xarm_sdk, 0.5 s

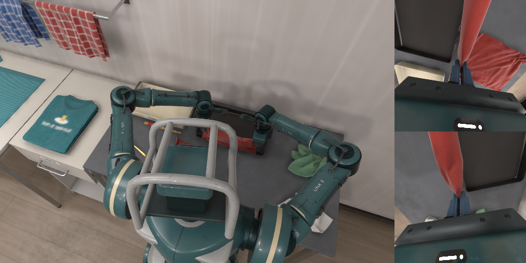R 485 -125 136, 4 -1 -100, 100 1 4, 4. L 481 119 137, 4 0 -100, -100 -3 -4, 5. Base. Camera -156 -101 1122, 52 21 -83, 34 -94 -3
right.set_servo_cartesian([485.2, -124.9, 136.0, 177.7, 0.7, 90.8])
right.set_gripper_position(35)
left.set_servo_cartesian([480.7, 118.6, 137.3, -177.6, -0.3, -88.4])
left.set_gripper_position(36)
base.move(0.0, 0.0, 0.0)

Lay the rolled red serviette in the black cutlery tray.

right.set_servo_cartesian([534.8, -124.4, 136.5, 174.9, 0.6, 90.8])
right.set_gripper_position(46)
left.set_servo_cartesian([529.7, 120.2, 137.9, -174.5, -0.5, -88.5])
left.set_gripper_position(50)
base.move(-0.2, -0.1, 0.0)
